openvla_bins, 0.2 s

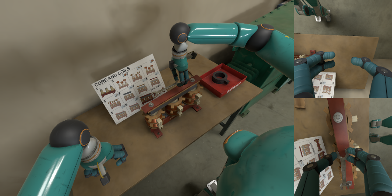R 156 -84 656, 17 62 77, 42 66 -63, 22, tips 0 -23 145, 12 18 146, -12 16 145. L -122 229 454, 15 63 76, -85 48 -23, 34, tips 0 26 129, 12 -25 131, -12 -25 130. Base. Camera 755, -16 -62 -77

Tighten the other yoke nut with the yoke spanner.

123 127 136 124 114 109 16 128 128 128 128 128 128 128 128 128 128 128 128 128 128 128 70 128 128 128 128 128 128 128 128 128 128 128 128
